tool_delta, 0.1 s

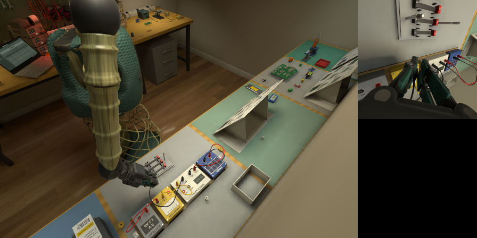R -148 786 363, 52 84 16, 77 -54 34, 11. Base. Camera 893, -3 73 68, 100 3 0

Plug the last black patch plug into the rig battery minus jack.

R485463475514493489489 B500500500
